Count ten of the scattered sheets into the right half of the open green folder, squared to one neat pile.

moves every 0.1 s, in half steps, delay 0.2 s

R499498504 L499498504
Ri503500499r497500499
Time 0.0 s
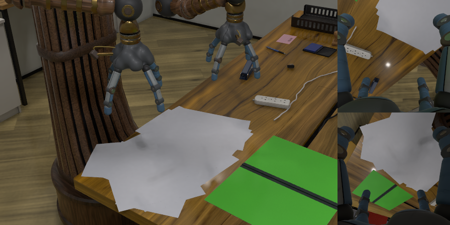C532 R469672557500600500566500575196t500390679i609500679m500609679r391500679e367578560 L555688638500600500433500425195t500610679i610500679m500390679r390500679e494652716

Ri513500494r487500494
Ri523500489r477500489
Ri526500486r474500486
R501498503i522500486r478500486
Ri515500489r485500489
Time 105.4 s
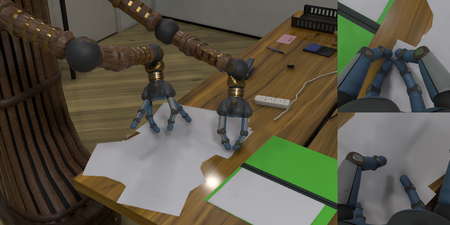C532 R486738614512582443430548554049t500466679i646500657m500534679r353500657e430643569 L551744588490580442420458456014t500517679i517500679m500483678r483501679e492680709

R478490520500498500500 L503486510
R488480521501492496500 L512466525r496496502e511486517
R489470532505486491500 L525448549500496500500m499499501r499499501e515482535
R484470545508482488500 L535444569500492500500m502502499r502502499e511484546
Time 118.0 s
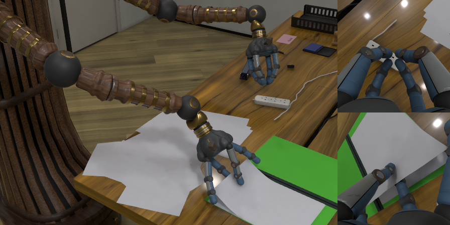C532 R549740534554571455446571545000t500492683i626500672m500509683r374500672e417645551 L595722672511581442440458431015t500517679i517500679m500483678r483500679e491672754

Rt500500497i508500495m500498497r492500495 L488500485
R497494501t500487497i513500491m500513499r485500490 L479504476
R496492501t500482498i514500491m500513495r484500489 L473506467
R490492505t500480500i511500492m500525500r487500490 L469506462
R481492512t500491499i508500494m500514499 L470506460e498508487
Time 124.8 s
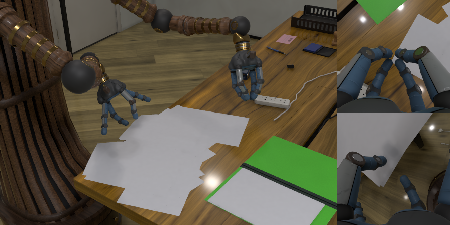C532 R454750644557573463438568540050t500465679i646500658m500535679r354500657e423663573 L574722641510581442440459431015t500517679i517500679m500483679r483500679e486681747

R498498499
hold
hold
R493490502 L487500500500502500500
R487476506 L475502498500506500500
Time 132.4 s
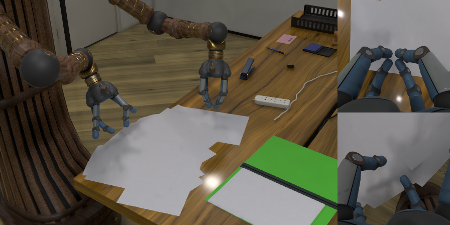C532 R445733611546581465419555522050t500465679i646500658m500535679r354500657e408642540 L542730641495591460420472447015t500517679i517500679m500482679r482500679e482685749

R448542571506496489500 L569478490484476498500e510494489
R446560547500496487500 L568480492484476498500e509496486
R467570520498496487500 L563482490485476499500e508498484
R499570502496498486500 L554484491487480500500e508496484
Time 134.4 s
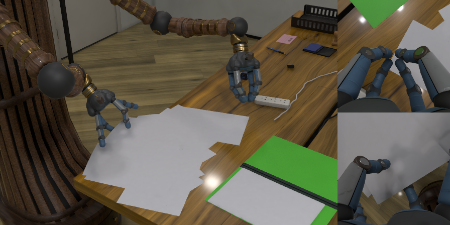C532 R448745626565572475433570526028t500478679i646500658m500525679r354500657e412653549 L571722637510581442441458431015t500517679i517500679m500483679r482500679e485683745

R506486496t500506500m500494500
R511488493501500503500t500506500m500494500
R510488495502500505500t500506499m500494499
R506490496t500506499m500494499
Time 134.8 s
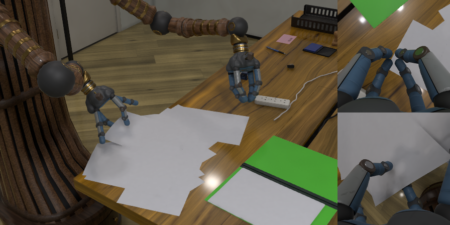C532 R449742626566571475434570526016t500485679i646500658m500520679r354500657e412652549 L571722637510581442441458431015t500517679i517500679m500483679r482500679e485683745

R501494498t500506500m500494500
Rt500505500m500495500
Rt500505501m500495500
Rt500505500m500494499
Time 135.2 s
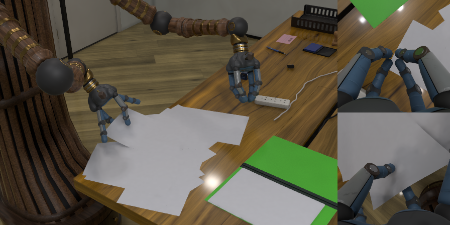C532 R451741625564573476432568526002t500492679i646500658m500513679r354500657e412649547 L571722637510581442441458431015t500517679i517500679m500483679r482500679e485683745

Rm500492501
Rm500490500
Rt500507497m500491495r501500501
Rt500510496i496500504m500488491r504500504
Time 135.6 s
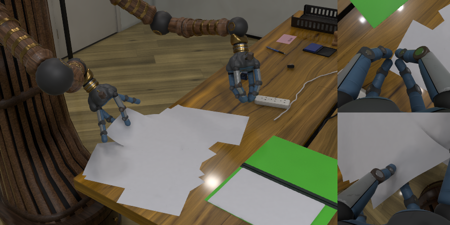C532 R451741625564573476432569526000t500494682i646500658m500511683r354500657e412649547 L571722637510581442441458431015t500517679i517500679m500483679r482500679e485683745

Ri493500506r507500506
Ri492500507r508500506
Ri494500505r506500505
Ri495500504r507500505
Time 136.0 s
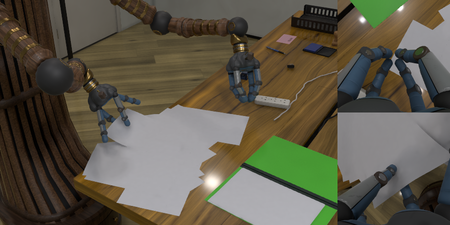C532 R451741625564573476432569526000t500497681i641500662m500514683r359500662e412649547 L571722637510581442441458431015t500517679i517500679m500483679r482500679e485683745

Rr507500505
Rr504500503
Rr504500503
R498486499501502504500
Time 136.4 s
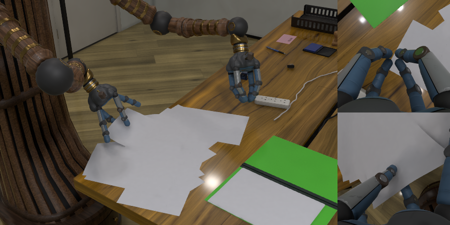C532 R451741625564573476432569526000t500497681i636500666m500514683r366500667e412649547 L571722637510581442441458431015t500517679i517500679m500483679r482500679e485683745

R500468500503502510500r501500501
R503442497505500515500e498444474
R508414494508500520500r498500499
R515400495509500522500r497500498
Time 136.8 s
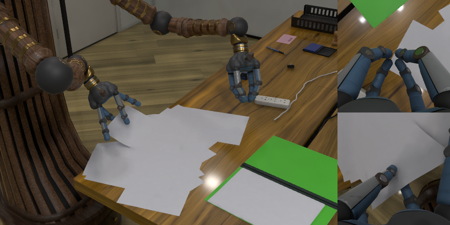C532 R451736625560576476429565528000t500497681i636500666m500514683r369500669e412643544 L571722637510581442441458431015t500517679i517500679m500483679r482500679e485683745

R522396491507500522500
R532398488507500517500
R539400484506500513500
R545406480504500508500
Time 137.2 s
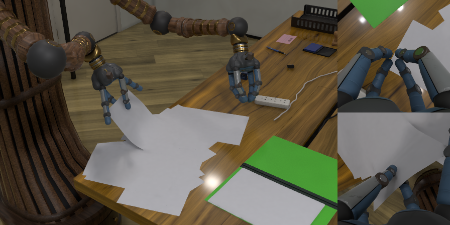C532 R455715623547586481420551531000t500497681i636500666m500514683r366500668e409624537 L571722637510581442441458431015t500517679i517500679m500483679r482500679e485683745

R550412477502500505500
R558418474500502500500
R563422471498502495500
R567432466497502490500
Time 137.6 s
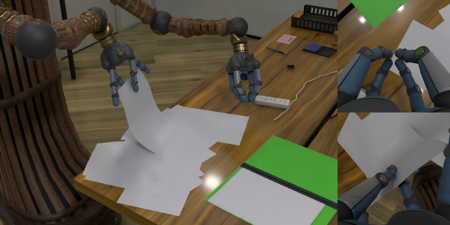C532 R464697619542589483417546532000t500497681i636500666m500514683r366500667e407613533 L571722637510581442441458431015t500517679i517500679m500483679r482500679e485683745

R571438461496502488500
R571448455495504485500e489466494
R574456447493504483500
R576468442493506483500
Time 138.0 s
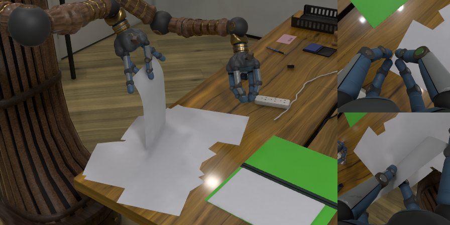C532 R482680611548586480421552533000t500497681i636500666m500514683r365500667e404601532 L571722637510581442441458431015t500517679i517500679m500483679r482500679e485683745

R576478440493506483500
R575486437491506482500
R572492432491508482500
R569494429493508485500e499508497
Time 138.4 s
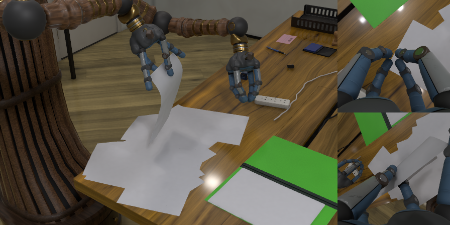C532 R499673597556578473429562533000t500497681i636500666m500514683r365500667e403599531 L571722637510581442440458431015t500517679i517500679m500483679r482500679e485683745

R566496426493508485500e502508501
R563496423492510487500e504512501
R563498423492510487500e504514501
R562498420492510487500
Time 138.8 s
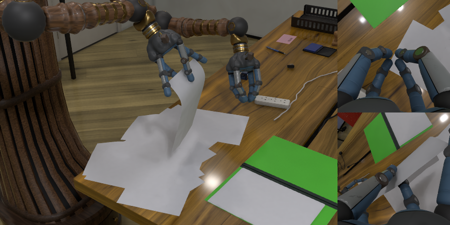C532 R516672581562570465438571533000t500497681i636500666m500514683r365500667e403601531 L571722637510581442441458431015t500517679i517500679m500483679r482500679e485683745

R560500419492510487500
R559498421492510487500
R560498419492510487500
R562500420494508487500e517522512
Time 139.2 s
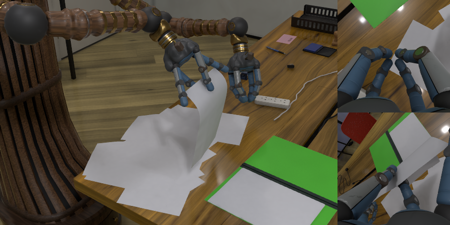C532 R530671563564563456447578534000t500497681i636500666m500514683r365500667e404604532 L571722637510581442441458431015t500517679i517500679m500483679r482500679e485683745

R562502420494508487500e520524515
R564500421492508487500e526526522
R563502423491506488500 Le505496493
R564502425491504488500
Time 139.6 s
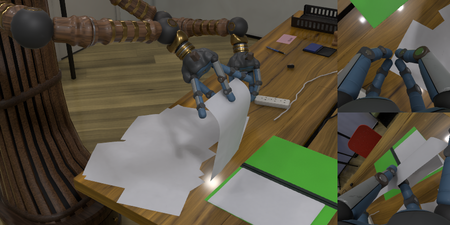C532 R543671547566556450455583533000t500497681i636500666m500514683r365500667e407607533 L571722637510581442441458431015t500517679i517500679m500483679r482500679e485683745

R566500426492504487500
R568508426491504488500
R571506430493500489500
R567508436493498489500
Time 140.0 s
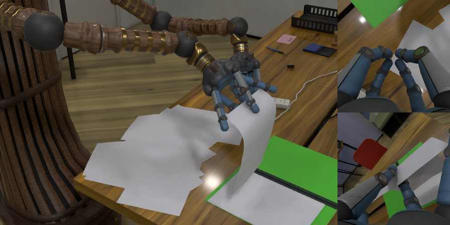C532 R558671529568548444463588530000t500497681i636500666m500514683r365500667e413611539 L571722637510581442441458431015t500517679i517500679m500483679r482500679e485683745

R560512443493500491500
R553520453493500491500
R537538466494500492500
R526552475494500492500
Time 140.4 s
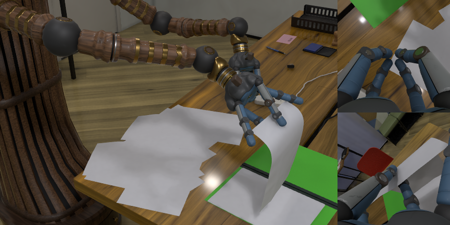C532 R574672514570541441469591526000t500497681i636500666m500514683r365500667e422619550 L571722637510581442441458431015t500517679i517500679m500483679r482500679e485683745

R507558492
R474564520500498500500
R448566539504498506500e473516461
R434560549507500509500
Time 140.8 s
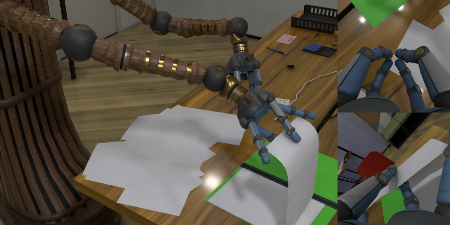C532 R581684509572536440473593523000t500497681i636500666m500514683r365500667e427631560 L571722637510581442441458431015t500517679i517500679m500483679r482500679e485683745

R429556558509500512500
R429558558511500512500
R433562557512500515500
R437568554512500515500e484514486
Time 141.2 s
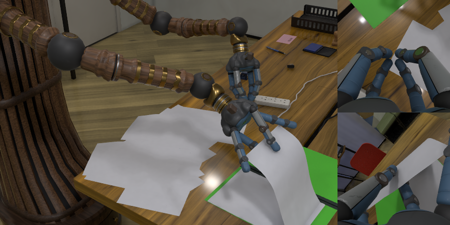C532 R567697520569543442467590528000t500497681i636500666m500514683r365500667e418632547 L571722637510581442440458431015t500517679i517500679m500483679r482500679e485683745

R441574547514500515500
R453586537515500518500
R469594527515500518500
R482592515513500517500
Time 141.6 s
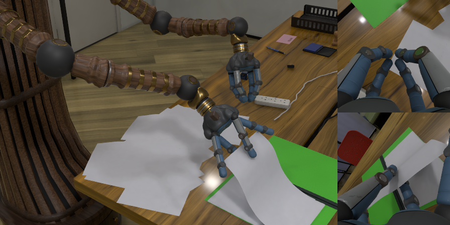C532 R554713530564556447458583536000t500497681i636500666m500514683r365500667e414635544 L571722637510581442441458431015t500517679i517500679m500483679r482500679e485683745

R492582506512500515500
R495566502511500512500
R496548501507500509500
R496530499504500506500
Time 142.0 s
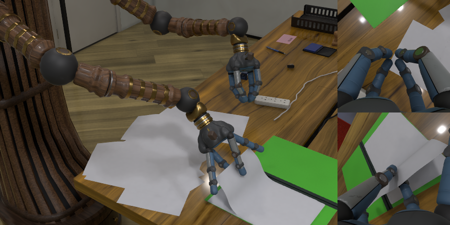C532 R551733533557567453448574543000t500497681i636500666m500514683r365500667e417644550 L571722637510581442441458431015t500517679i517500679m500483679r482500679e485683745

R496516501
R496506501
hold
hold
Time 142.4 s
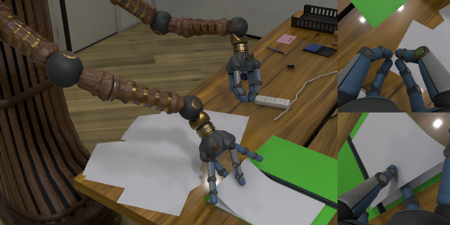C532 R551740533554571455446571545000t500497681i636500666m500514683r365500667e418646553 L571722637510581442441458431015t500517679i517500679m500483679r482500679e485683745

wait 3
R496496501
hold
hold
L499496502
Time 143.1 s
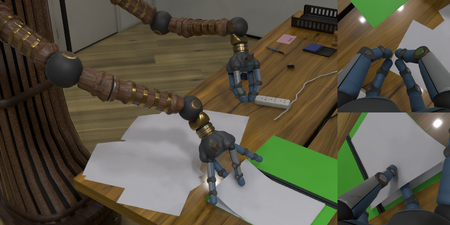C532 R551739533554571455446571545000t500497681i636500666m500514683r365500667e418646552 L571722637510581442441458431015t500517679i517500679m500483679r482500679e485683745

Rt500501499i501500499m500491494r498500498 L502498507
R496494501t500486502i506500495m500505496r495500496 L504498512
R496492501t500472500i508500494m500521499r490500492 L507498515
R489492507t500470497i509500492m500522498r489500491e503492499 L509496518
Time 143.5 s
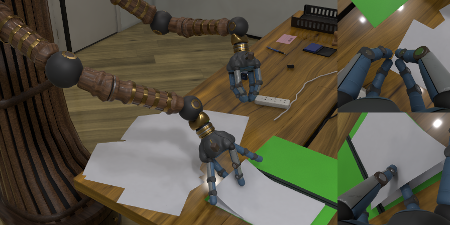C532 R551739533554571455445571545000t500494681i637500666m500513681r366500668e418646552 L572722638510581442441458431015t500517679i517500679m500483679r482500679e485683745

R478492515t500481498 L510496519
R460484530t500492498i504500496r495500496 L510498519
R445476542r496500497 L510498519
R437466554501498503500i505500496 L510496519
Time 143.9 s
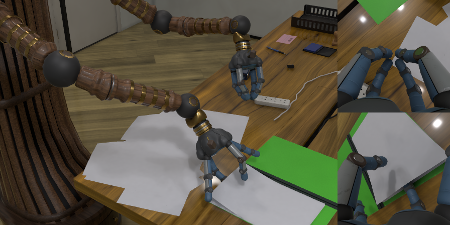C532 R546737537554571455446571545048t500466680i641500662m500534679r356500660e415643547 L575722642510581442440458431015t500517679i517500679m500483679r482500679e485682746

R432460561501494503500i505500496 L510496520
R428468566503492503500e472478465 L510498520
R426480572502490505500i501500499e473478469 L510498519
R426486574502488505500i501500499 L510498519
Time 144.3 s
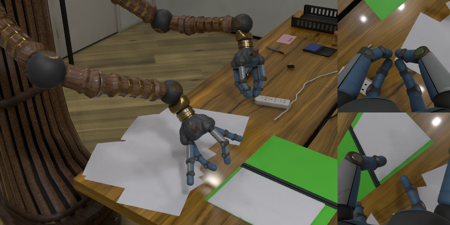C532 R532730550555572457443570544050t500465679i645500658m500535679r355500658e407638537 L578722647510581442440458431015t500517679i517500679m500483679r482500679e486681748

R425490575502488507500 L510498519e509486503
R425492575504488508500 L510496519
R425494575504488506500 L510496519
R425496575502486505500 L509498518
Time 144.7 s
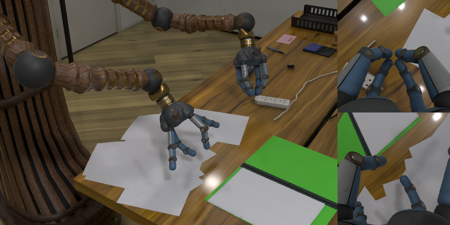C532 R518728565556574463438567540050t500465679i645500659m500535679r355500658e402636533 L580722651510581442441458431015t500517679i517500679m500483679r482500679e486680749

R425498575502488505500 L510498519
R426498578502488505500 L510498519
R426500578502488505500 L510498519
R425502575502490505500e505504504 L510496519
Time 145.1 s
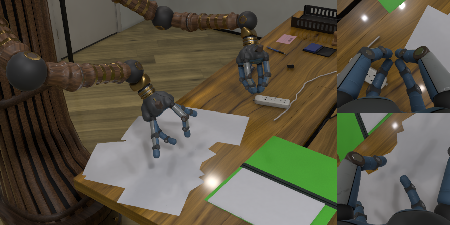C532 R502727582557576470432565535050t500465679i645500659m500535679r355500658e398636530 L583722655510581442441458431015t500517679i517500679m500483679r482500679e487679750

R425504575502490505500 L510496519
R427504576502490505500 L510496519
R426504578502490505500 L510496519
R424506577501490504500 L509498518
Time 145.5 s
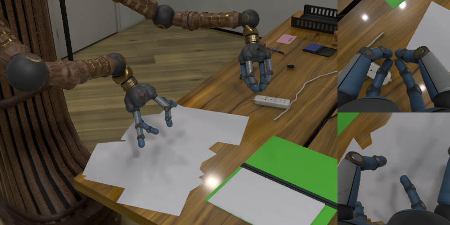C532 R486728599557579476427562530050t500465679i645500659m500535679r355500658e398637530 L586722659510581442440458431015t500517679i517500679m500483679r482500679e488678750

R425508575501492503500 L509498518
R426510574503492503500 L510498519e510484501
R424514573503492503500 L510498519
R424516571501492503500 L510496519
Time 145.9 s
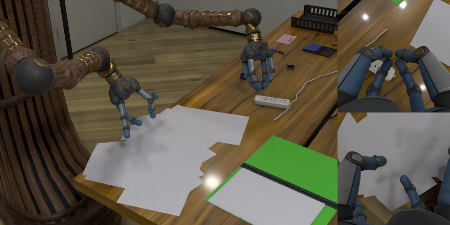C532 R467730618556580481424559525050t500465679i645500659m500535679r355500658e402644535 L589722663510581442440458431015t500517679i517500679m500483679r482500679e489676751

R423522568499492502500 L510498519
R423536556499494497500 L510496520
R431554539498496493500 L509496518
R463564521498498489500 L509496516
